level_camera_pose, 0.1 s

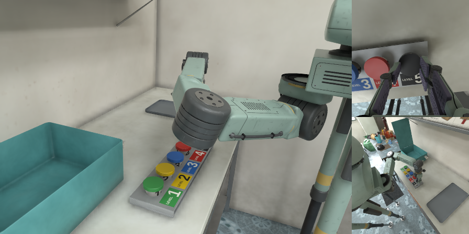R 74 391 824, 0 100 1, 50 0 87, 41. Base. Camera 459, 2 38 93, 100 -5 0
R519598456500600501550500587041 B500500500

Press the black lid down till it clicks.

R518600456500600500550500587040
